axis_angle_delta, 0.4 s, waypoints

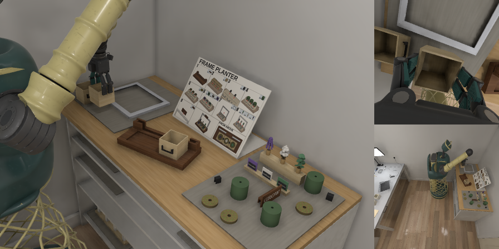R 532 246 131, 0 0 -100, 8 -100 0, 81. Base. Camera -157 -1192 915, 55 65 -53, 78 -62 4

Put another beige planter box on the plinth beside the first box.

position: 0.6 -8.7 1.9; rotation: 0.01 0.01 1.00 24.6; gripper: 7.1
base: 0.0 0.0 0.0
